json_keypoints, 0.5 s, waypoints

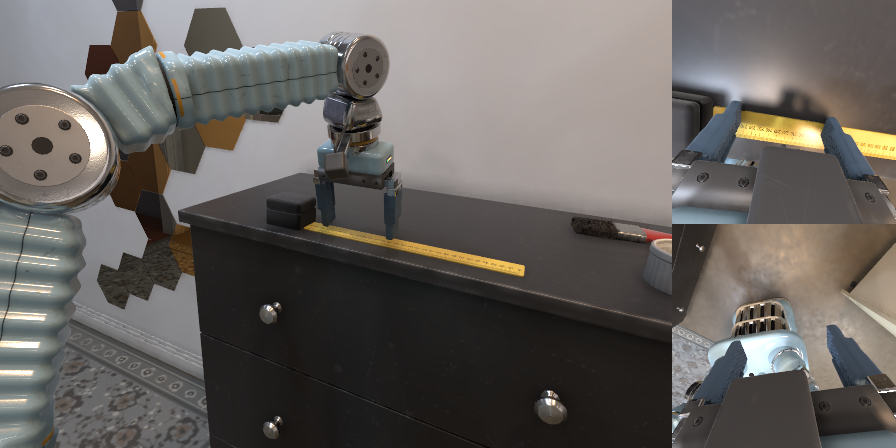R 425 -202 950, 0 0 -100, 0 -100 0, 94. L 467 447 879, 18 18 -97, 70 -71 0, 94. Camera 256 -63 1066, 30 89 -33, 95 -31 4
{"right": {"points": [425.2, -202.4, 1070.1, 425.0, -145.5, 950.1, 425.0, -259.5, 950.2]}, "left": {"points": [445.0, 424.9, 995.4, 506.9, 406.3, 879.4, 426.7, 487.1, 879.5]}}

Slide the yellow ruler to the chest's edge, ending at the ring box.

{"right": {"points": [424.5, -202.5, 1070.4, 424.4, -145.5, 950.4, 424.4, -259.5, 950.4]}, "left": {"points": [418.2, 405.4, 1061.7, 480.4, 387.2, 945.8, 400.0, 467.8, 945.9]}}
